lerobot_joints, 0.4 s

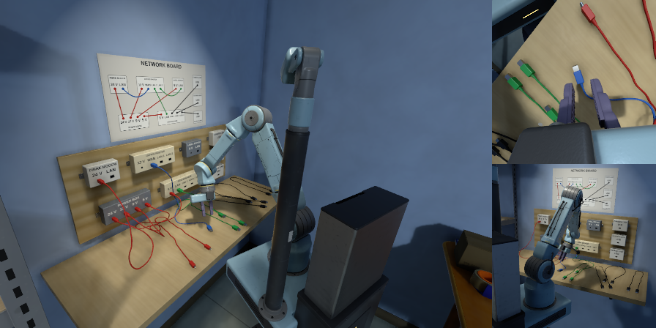R joints -4 30 25 119 -13 63 -161, 375 189 936, -42 8 -90, 18 98 0, 23. Torso joints 505. Base. Camera -395 556 1496, 76 -54 -36, -56 -83 6
{"j1.pos": -4.1, "j2.pos": 29.7, "j3.pos": 25.3, "j4.pos": 118.9, "j5.pos": -12.9, "j6.pos": 63.4, "j7.pos": -161.4, "grip.pos": 32, "t1.pos": 505.1, "forward.pos": 0.0, "left.pos": 0.0, "turn_left.pos": 0.0}

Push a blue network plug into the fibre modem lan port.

{"j1.pos": -1.5, "j2.pos": 34.6, "j3.pos": 30.0, "j4.pos": 119.4, "j5.pos": -20.4, "j6.pos": 60.6, "j7.pos": -160.5, "grip.pos": 32, "t1.pos": 505.3, "forward.pos": 0.0, "left.pos": 0.1, "turn_left.pos": 0.0}
